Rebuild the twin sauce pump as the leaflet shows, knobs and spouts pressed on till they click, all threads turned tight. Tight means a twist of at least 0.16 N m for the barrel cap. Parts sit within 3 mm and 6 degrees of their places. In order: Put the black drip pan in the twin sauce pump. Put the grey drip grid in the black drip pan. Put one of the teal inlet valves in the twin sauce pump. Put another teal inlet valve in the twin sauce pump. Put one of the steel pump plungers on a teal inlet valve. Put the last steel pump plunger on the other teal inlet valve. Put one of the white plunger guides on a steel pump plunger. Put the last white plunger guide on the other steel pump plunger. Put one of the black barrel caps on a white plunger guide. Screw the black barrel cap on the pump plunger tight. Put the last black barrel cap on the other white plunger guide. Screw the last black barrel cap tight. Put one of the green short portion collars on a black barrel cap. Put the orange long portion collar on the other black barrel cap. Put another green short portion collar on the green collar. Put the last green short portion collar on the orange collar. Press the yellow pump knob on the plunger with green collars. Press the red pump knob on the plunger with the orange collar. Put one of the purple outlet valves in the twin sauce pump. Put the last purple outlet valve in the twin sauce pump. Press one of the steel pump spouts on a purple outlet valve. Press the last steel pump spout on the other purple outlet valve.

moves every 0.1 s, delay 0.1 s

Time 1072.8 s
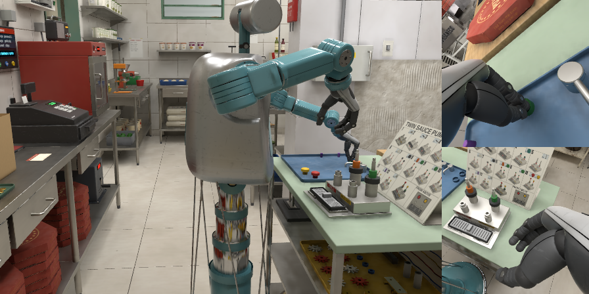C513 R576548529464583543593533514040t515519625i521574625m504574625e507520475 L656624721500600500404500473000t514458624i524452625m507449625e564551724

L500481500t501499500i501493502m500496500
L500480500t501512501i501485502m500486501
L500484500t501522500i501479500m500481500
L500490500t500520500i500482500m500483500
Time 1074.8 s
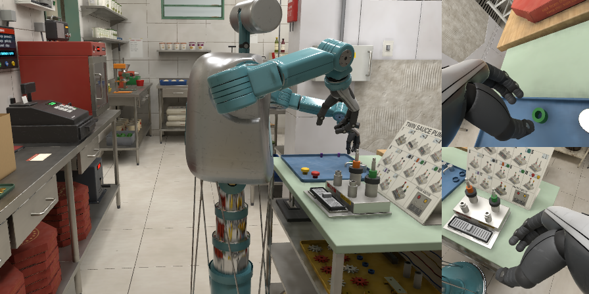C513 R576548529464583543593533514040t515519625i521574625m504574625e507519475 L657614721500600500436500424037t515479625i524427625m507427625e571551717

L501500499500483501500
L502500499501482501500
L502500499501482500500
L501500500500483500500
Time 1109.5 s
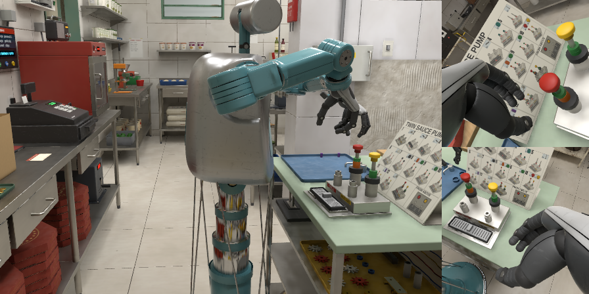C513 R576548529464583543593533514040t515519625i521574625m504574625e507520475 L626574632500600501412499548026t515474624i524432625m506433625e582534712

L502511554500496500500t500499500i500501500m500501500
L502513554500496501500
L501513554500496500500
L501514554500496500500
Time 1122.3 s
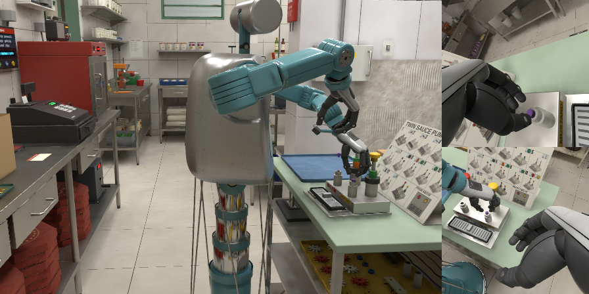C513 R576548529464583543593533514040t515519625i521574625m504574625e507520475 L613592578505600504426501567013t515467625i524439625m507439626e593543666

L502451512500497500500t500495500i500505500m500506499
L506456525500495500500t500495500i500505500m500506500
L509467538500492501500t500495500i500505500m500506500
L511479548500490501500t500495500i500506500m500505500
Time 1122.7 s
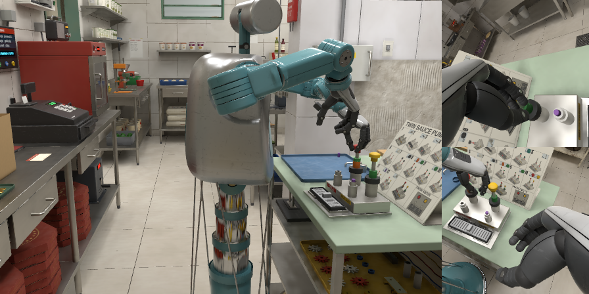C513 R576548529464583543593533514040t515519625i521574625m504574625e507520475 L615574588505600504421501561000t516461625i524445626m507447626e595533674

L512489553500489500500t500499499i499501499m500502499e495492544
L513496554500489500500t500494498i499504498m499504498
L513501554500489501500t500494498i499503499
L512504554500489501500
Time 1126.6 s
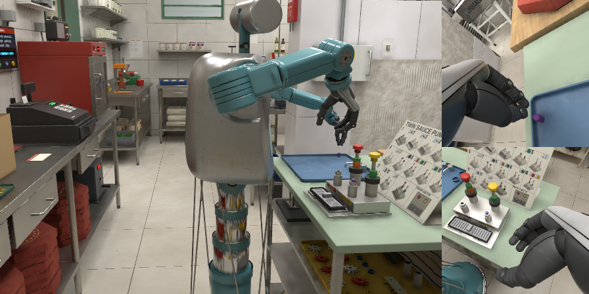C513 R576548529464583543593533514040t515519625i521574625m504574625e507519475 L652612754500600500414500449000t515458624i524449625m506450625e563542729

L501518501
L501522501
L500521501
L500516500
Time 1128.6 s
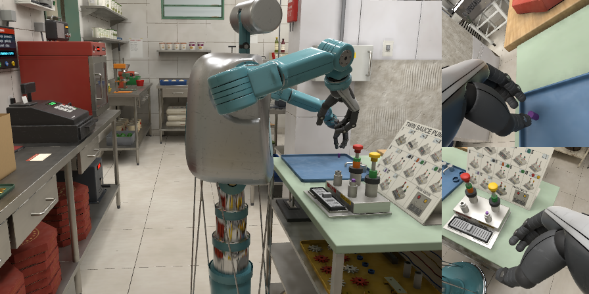C513 R576548529464583543593533514040t515519625i521574625m504574625e507520475 L650615749500600500414500449023t515472624i524434625m507434626e561542730

hold
L501505501500504500500
L502510502500508500500
L502512503500511500500
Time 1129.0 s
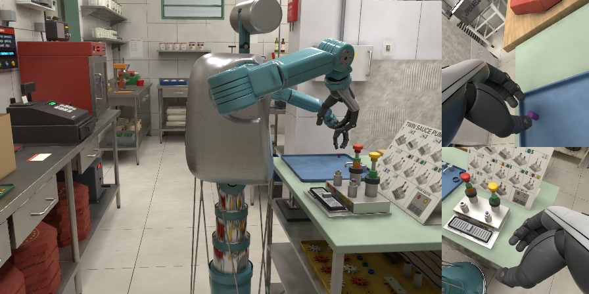C513 R576548529464583543593533514040t515519625i521574625m504574625e507520475 L651617749500600500411500454024t515472624i524434625m507434626e562543729

L502512504500512500500
L501515503500509500500
L500518502
L500515501500502500500
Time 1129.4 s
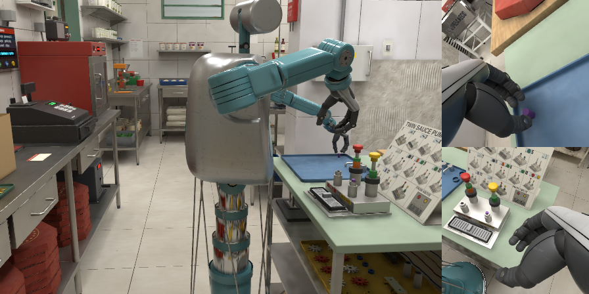C513 R576548529464583543593533514040t515519625i521574625m504574625e507520475 L651623751500600500406500465024t515472624i524434625m507434626e564547726

L500511500
hold
hold
L500500500
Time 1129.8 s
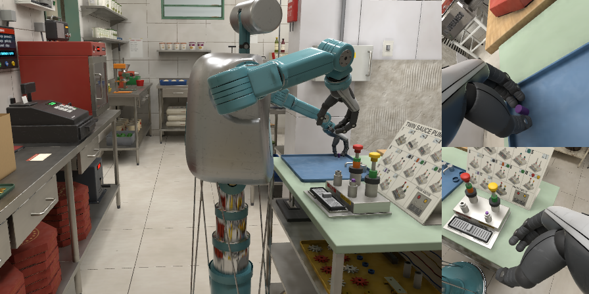C513 R576548529464583543593533514040t515519625i521574625m504574625e507520475 L651626751500600500406500466024t515472624i524434625m507434626e565549724

Lt500496500i500502500m500503500
Lt500494500i500504500m500506500
Lt500494500
Lt500495500i500504501m500506500
Lt500496500i500504501m500506500
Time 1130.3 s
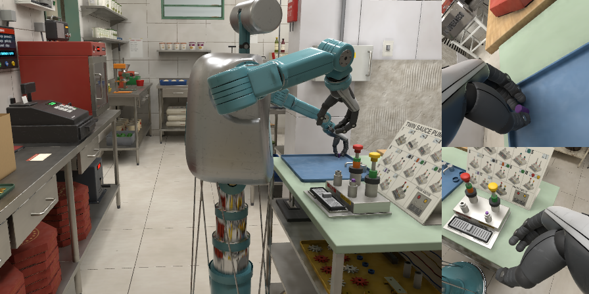C513 R576548529464583543593533514040t515519625i521574625m504574625e507520475 L651626751500600500406500466012t515466624i524438625m507440626e565549724

Lt500496500i500505500m500506500
Lt500495500i500507500m500506500
Lt500500499i500507499m500501499
Lt500497499i499502499m499503499
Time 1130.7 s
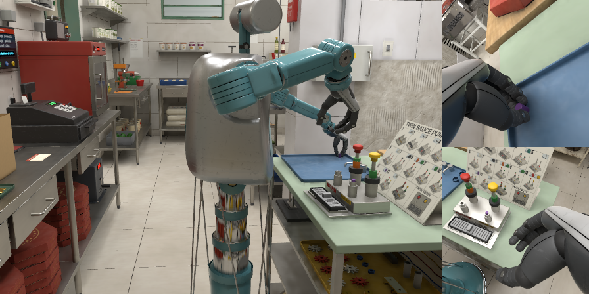C513 R576548529464583543593533514040t515519625i521574625m504574625e507520475 L651626751500600500406500466005t515465625i525443626m507445626e565549724

Lt501492498i499502499m499504498
Lt501493498i499500499m500503499
Li500502499
Lt500496499i499503499
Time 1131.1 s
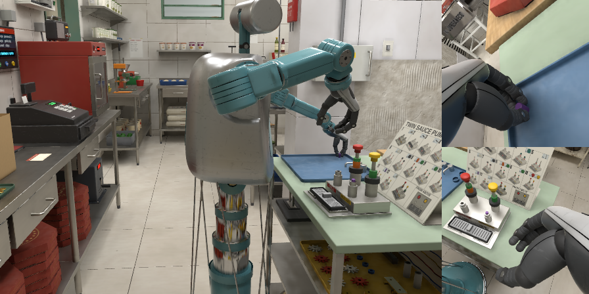C513 R576548529464583543593533514040t515519625i521574625m504574625e507520475 L651626751500600500406500466004t516463624i524442626m507446626e565549724

Li499504499
hold
L500498500
L500489500
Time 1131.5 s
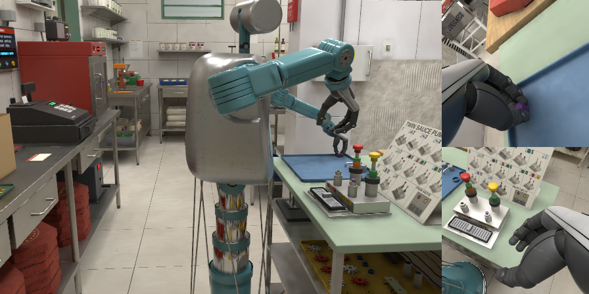C513 R576548529464583543593533514040t515519625i521574625m504574625e507520475 L651625751500600500406500466004t515464625i524442626m507446626e565548724

L500477500
L500462498
L498451495e485472521
L497446492500502500500e483471519
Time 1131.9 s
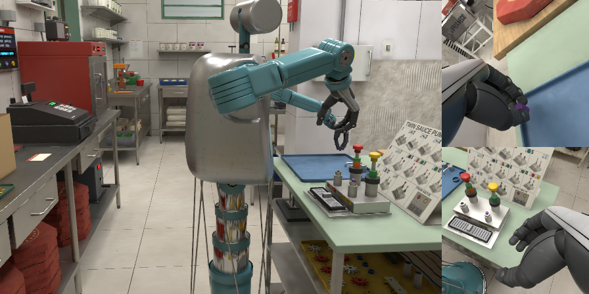C513 R576548529464583543593533514040t515519625i521574625m504574625e507520475 L651611750500600500406500466004t515464625i524443626m507446626e560540731

L496446488500503500500e483474516
L495447482499504500500t500494498
L493449477499505500500
L491452471499507500500
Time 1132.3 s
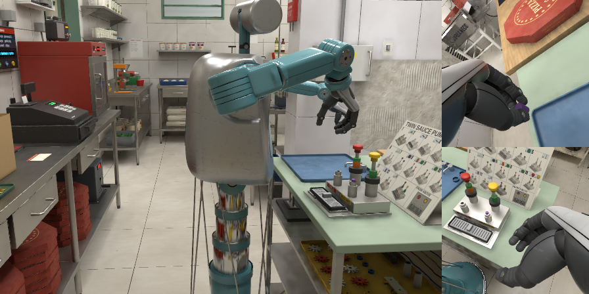C513 R576548529464583543593533514040t515519625i521574625m504574625e507520475 L649588743501600500404501472004t515463624i524442626m507446626e553530737

L489456466500508501500
L489461461500508501500
L488466457499509501500
L487471454499510501500
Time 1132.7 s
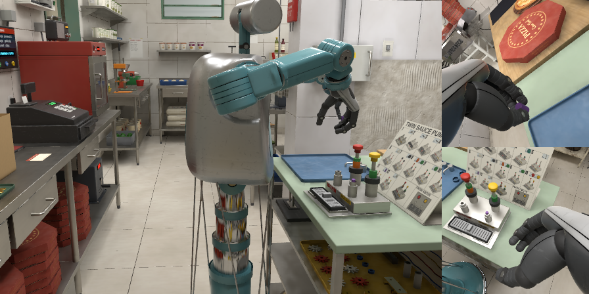C513 R576548529464583543593533514040t515519625i521574625m504574625e507520475 L644571727500600500401500483004t515463624i524442626m507446626e549526739

L486475451500511501500
L485480448500512500500
L484484447499512500500e503494499
L484488447499512501500e509494496
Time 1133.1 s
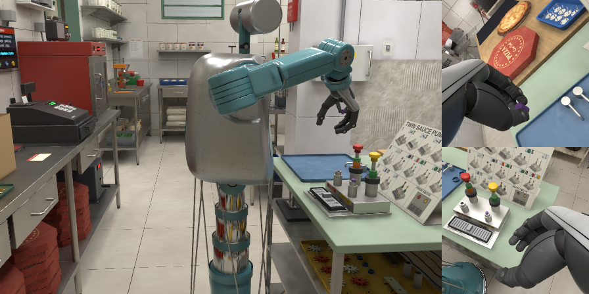C513 R576548529464583543593533514040t515519625i521574625m504574625e507520475 L637562705501600501400501499004t515463624i524442626m507446626e549524740

L485491446499512501500
L485494445499512501500
L484496446500512501500
L484498446500512500500
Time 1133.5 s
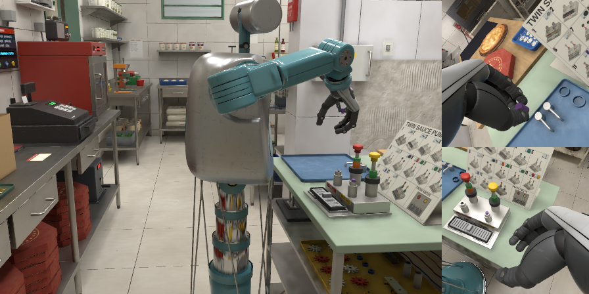C513 R576548529464583543593533514040t515519625i521574625m504574625e507519475 L630559679500600501402500519004t515463624i524442626m507446626e555523737

L484500446499512500500
L484502446499512500500e523499486
L484503446500512500500
L484504446500512500500
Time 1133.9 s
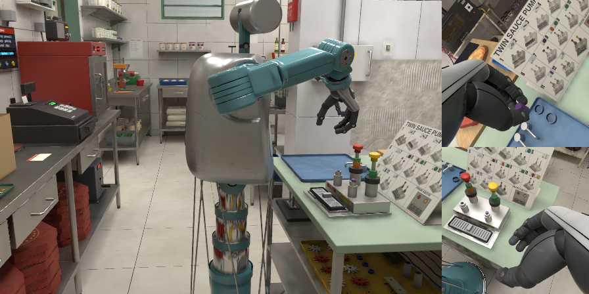C513 R576548529464583543593533514040t515519625i521574625m504574625e507520475 L624559659500600500406500534004t515463624i524442626m507446626e565523730

L484507446499511501500
L484510447499511501500
L484513447500512500500t500496499m500501500
L485517449500512500500e526508468
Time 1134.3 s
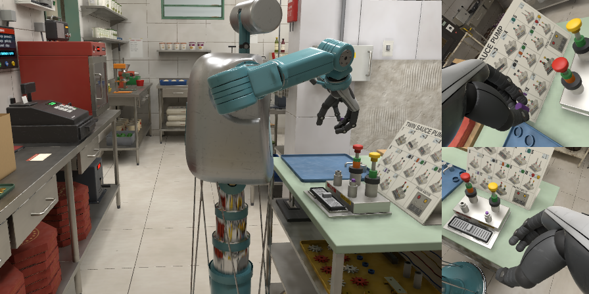C513 R576548529464583543593533514040t515519625i521574625m504574625e507520475 L617563636500600500413500550004t515463624i524442626m507446626e578526718

L485521451500511500500e523511468
L486527454499510500500e519517468
L487534457499509500500e515521469
L490541465500507500500e510524473
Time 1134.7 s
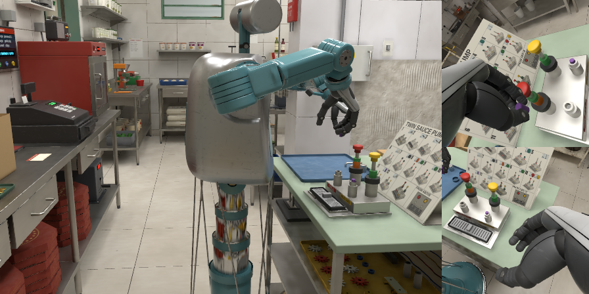C513 R576548529464583543593533514040t515519625i521574625m504574625e507520475 L611575616500600500422499562004t515463624i524442626m507446626e587533704

L492546473500506500500e504527479
L495545484499504500500t500494498i499504498e498528488
L497539492e496523494
L499528497
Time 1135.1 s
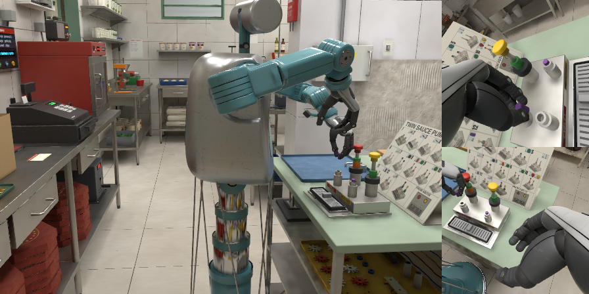C513 R576548529464583543593533514040t515519625i521574625m504574625e507520475 L608593608499600500426499567004t515463624i524442625m507446626e587544698

L500517499t500496499
L500509501
hold
Li499503499
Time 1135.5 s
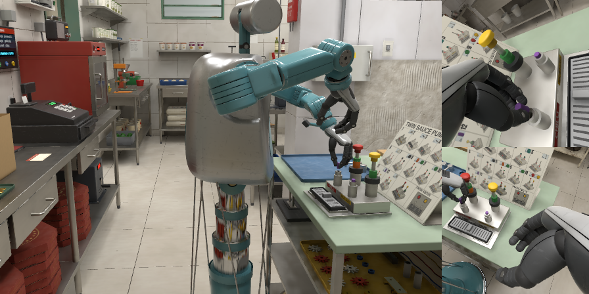C513 R576548529464583543593533514040t515519625i521574625m504574625e507520475 L608598608499600500425500567004t515464624i524443625m507446626e586546698

hold
L500500500500500499500
L500500500502500498500
L500501501503500496500
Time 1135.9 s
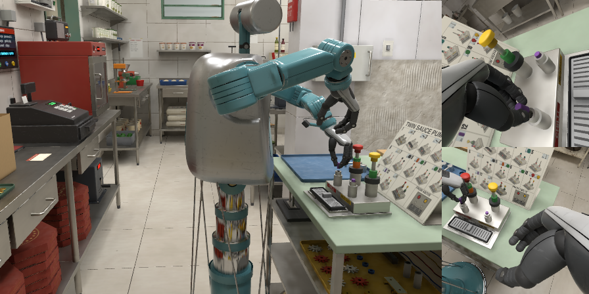C513 R576548529464583543593533514040t515519625i521574625m504574625e507520475 L608598608501600501425500567004t515464624i524442625m507446626e586546697

L500502501503500496500
L499503501503500496500
L499504500503500497500
L500505500
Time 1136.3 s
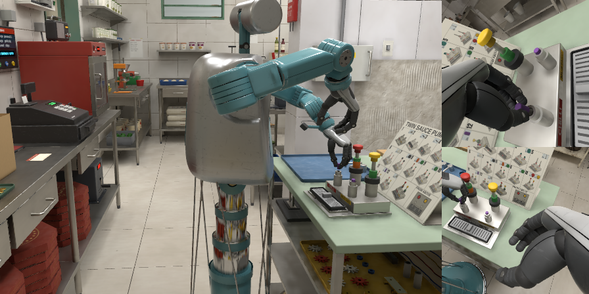C513 R576548529464583543593533514040t515519625i521574625m504574625e507520475 L608599608507600505425501567004t515464624i524442625m507446626e587547696

L500506500
L500506500
L500506500
L500505500
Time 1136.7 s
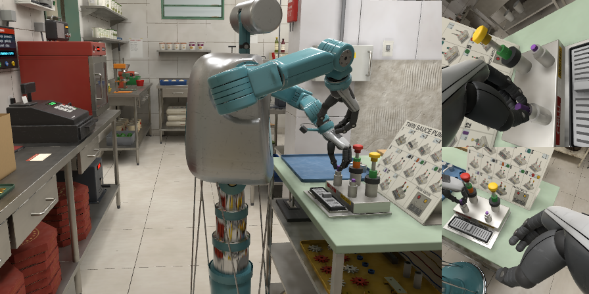C513 R576548529464583543593533514040t515519625i521574625m504574625e507520475 L608602608507600506425501567004t515464624i524442625m507446626e586548695

L500503500
hold
L500500500t500494498
hold
Lm500501499
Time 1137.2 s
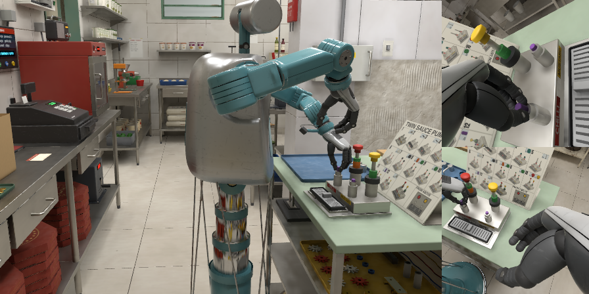C513 R576548529464583543593533514040t515519625i521574625m504574625e507520475 L608602608507600506425501567004t515463624i524442625m507446626e586549695

Lt500495499
hold
hold
Lt500497499i500502500m500501500
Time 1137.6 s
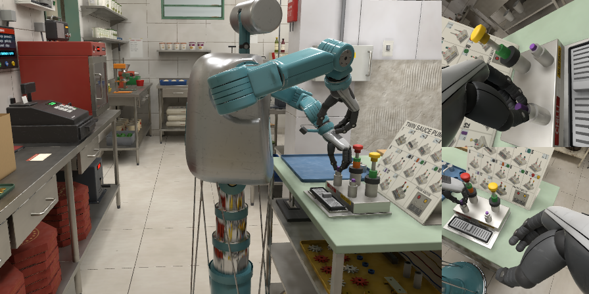C513 R576548529464583543593533514040t515519625i521574625m504574625e507520475 L608602608507600506425501567004t515463625i524442625m507446625e586549695

Lt500499500i500501500m500501500
Lt500501500i500499500m500499500
Lt500502500i500498500m500498500
Lt500502500i500497500m500497500
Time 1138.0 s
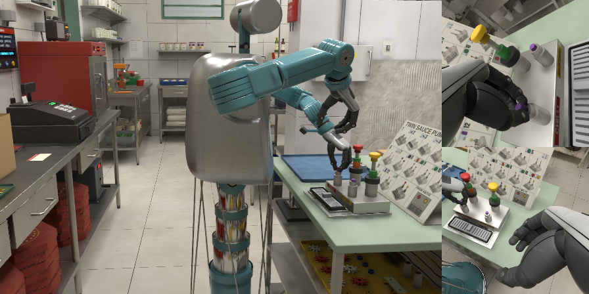C513 R576548529464583543593533514040t515519625i521574625m504574625e507520475 L608602608507600506425501567006t515465625i524441626m507445626e586549695

Lt500503500i500497500m500497500
Lt500505500i500495500m500491500
Li500497500
Lm500495500
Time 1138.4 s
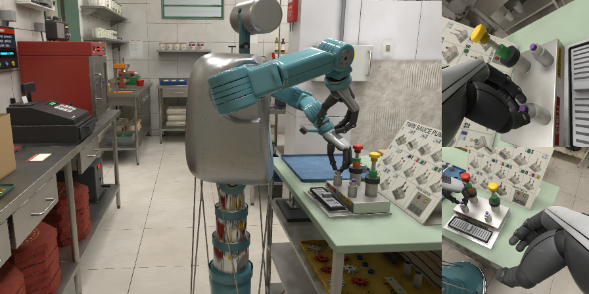C513 R576548529464583543593533514040t515519625i521574625m504574625e507520475 L608602608507600506425501567016t515469625i524437626m507439625e586549695

hold
hold
hold
L500490500
L500477500t501502500i500498500m500498500
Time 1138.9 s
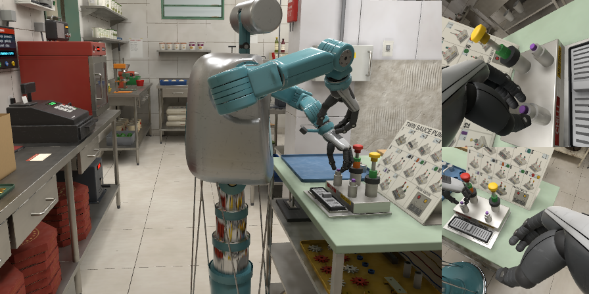C513 R576548529464583543593533514040t515519625i521574625m504574625e507520475 L608601608507600506425501567019t515470625i524436626m507436625e586548695

L500463500t501507500i500493500m500493500
L500453501t500511500i500489500m500489500
L502450503e508469503
L504453507
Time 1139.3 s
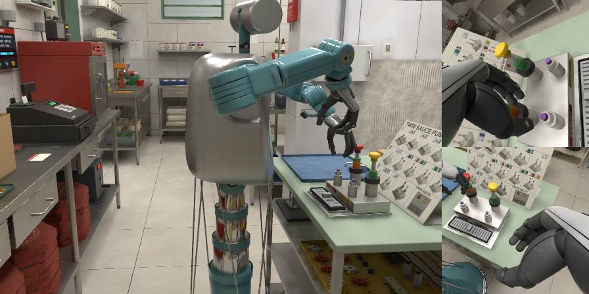C513 R576548529464583543593533514040t515519625i521574625m504574625e507520475 L609582609507600505425502567038t515480625i524426626m507426625e589538696

L512465518500501501500
L520479530499501501500
L526494540499501501500
L528505544499502501500
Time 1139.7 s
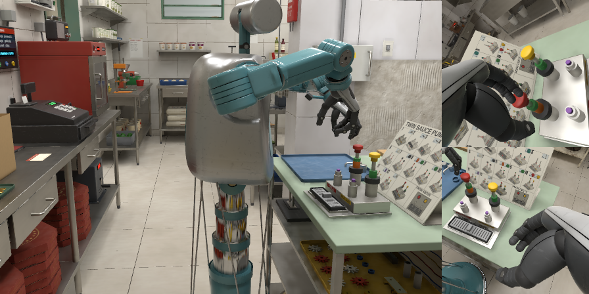C513 R576548529464583543593533514040t515519625i521574625m504574625e507520475 L616572620506600504426501568041t515481625i524425626m507425625e586532707

L529513545499502502500
L529517544
L529519543499501501500e481502522
L528521542499502501500e483502518
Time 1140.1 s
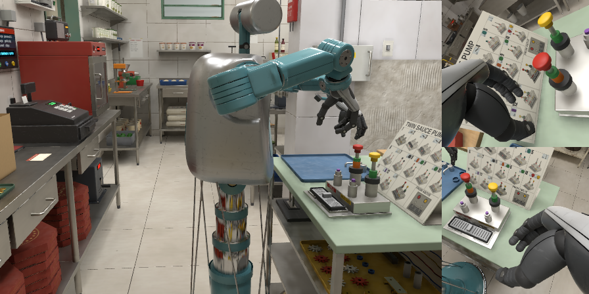C513 R576548529464583543593533514040t515519625i521574625m504574625e507520475 L629579639504600503428501569041t515481625i524425626m507425625e576533719

L527522542e486503514
L527524542500501500500
L527524542500502501500
L527524541499502501500
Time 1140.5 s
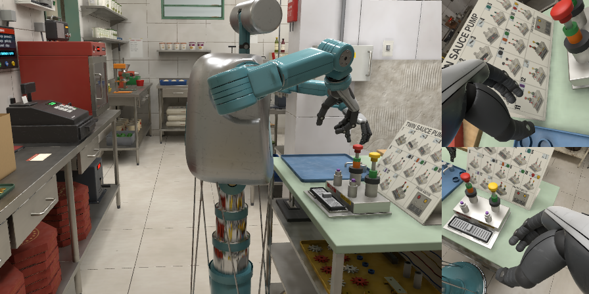C513 R576548529464583543593533514040t515519625i521574625m504574625e507520475 L640589657502600502430500571041t515481625i524425626m507425625e571535724

L527525541
L526525541500501500500
L526526540500502501500
L526527538
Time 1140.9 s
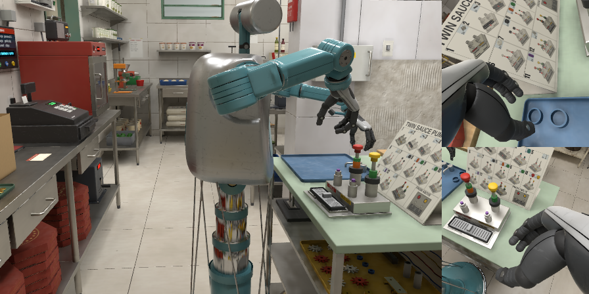C513 R576548529464583543593533514040t515519625i521574625m504574625e507520475 L651600674501600500431500573041t515481625i524425626m507425625e572540722

L523528535500501500500
L519526530500501500500
L512521520
L507515510
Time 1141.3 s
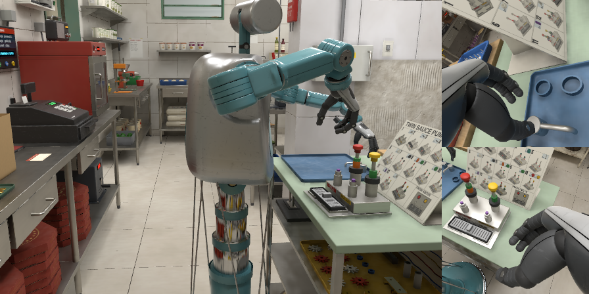C513 R576548529464583543593533514040t515519625i521574625m504574625e507520475 L659610687500600499432500574041t515481625i524425626m507425625e577546714

L503508504
hold
hold
hold
L500508501
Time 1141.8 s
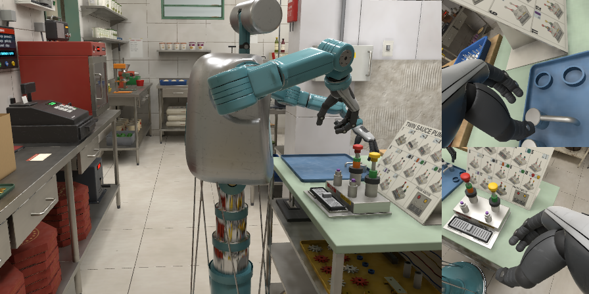C513 R576548529464583543593533514040t515519625i521574625m504574625e507520475 L660612688500600500432500574041t515481625i524425626m507425625e577547713

L499516502
L499521502
L500521501
L500516500
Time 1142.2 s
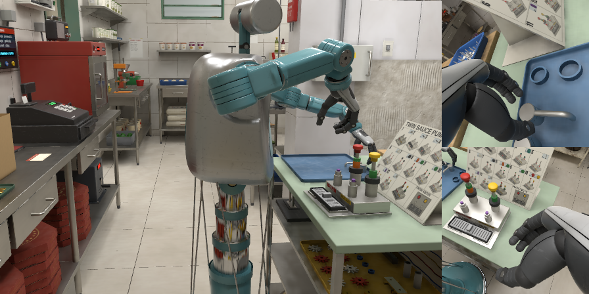C513 R576548529464583543593533514040t515519625i521574625m504574625e507520475 L660619688500600500432500574041t515481625i524425626m507425625e578551709

L500510500
L500505501
hold
L500500499500501500500
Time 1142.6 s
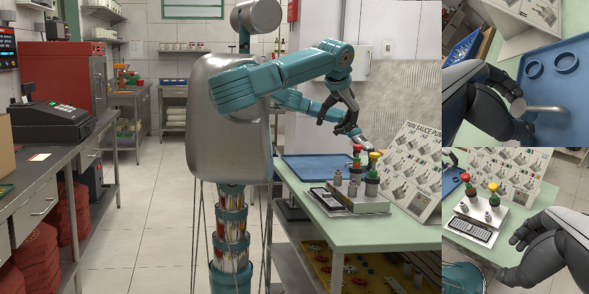C513 R576548529464583543593533514040t515519625i521574625m504574625e507520475 L660623689500600500432500574041t515481625i524425626m507425625e579552707

Lt500495500i500504500m500503500
Lt500493500i500506500m500505500
Lt500493500i500506500m500505500
Lt500494500i500506500m500505500
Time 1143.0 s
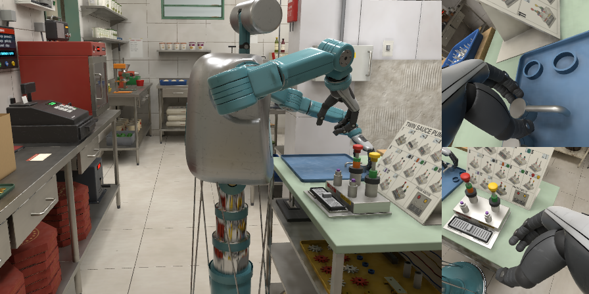C513 R576548529464583543593533514040t515519625i521574625m504574625e507520475 L660623688500600500433500574032t515476625i524429626m507428625e579552707

Lt500495500i500506500m500505500
Lt500495500i500506500m500505500
Lt500499499i499502499m500501499
Lt501488497i499506498m499505498
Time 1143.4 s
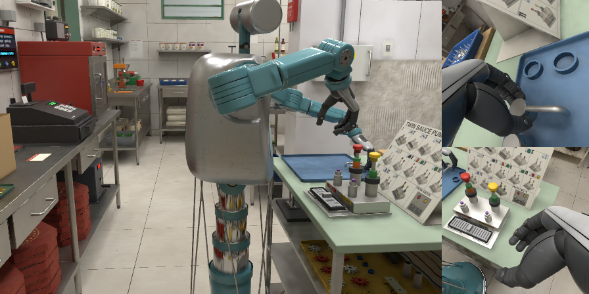C513 R576548529464583543593533514040t515519625i521574625m504574625e507520475 L660623688500600500433500574024t515473625i524434626m507433626e579552707

Lt503476492i498511496m499510496
Lt504469488i498515495m499513495
hold
Lt503471489i497516495m500513495
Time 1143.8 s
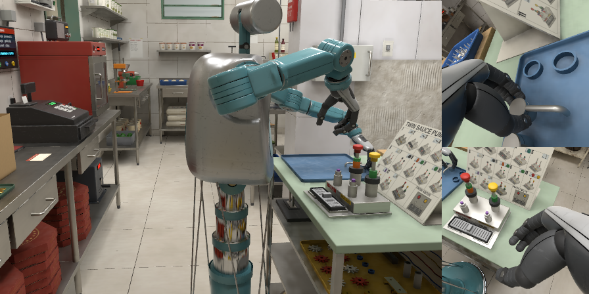C513 R576548529464583543593533514040t515519625i521574625m504574625e507520475 L660623688500600500433500574021t515470624i524435625m506434625e579552707

Lt503472489i497516495
hold
hold
L500490500
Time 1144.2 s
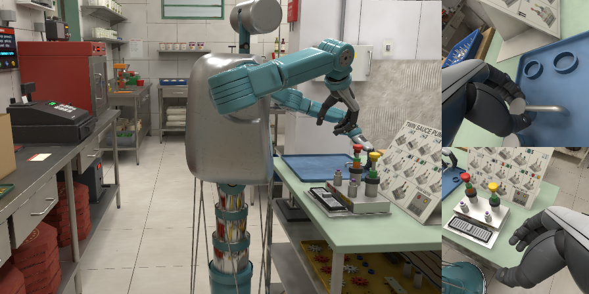C513 R576548529464583543593533514040t515519625i521574625m504574625e507520475 L660623688500600500433500574021t515470624i524435625m506434625e579552707

L500478500e497486514
L499464499
L498454495
L493452485500499501500
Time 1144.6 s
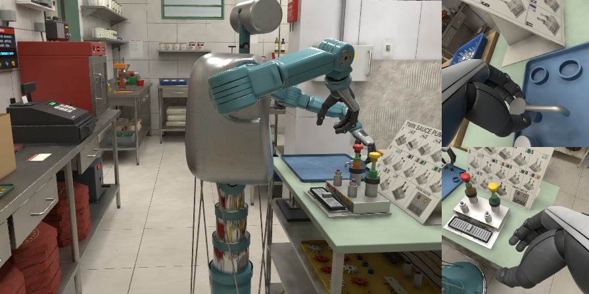C513 R576548529464583543593533514040t515519625i521574625m504574625e507520475 L660612688501600500433500574021t515470624i524435625m506434625e577545715

L489455475
L485462467
L484467462500499500500
L483470459e498485506
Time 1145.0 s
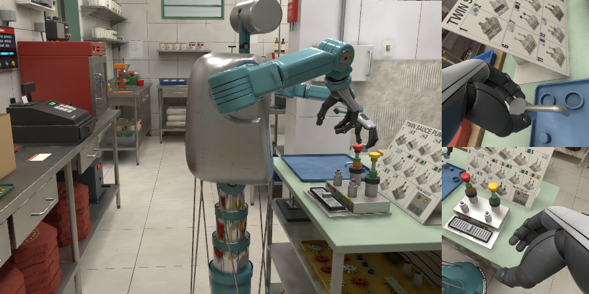C513 R576548529464583543593533514040t515519625i521574625m504574625e507520475 L655594676500600501432500573021t515470624i524435626m506434625e574537721

L482473457499499500500e502485502
L481476456499499501500
L481477455499499501500
L481479454500499500500
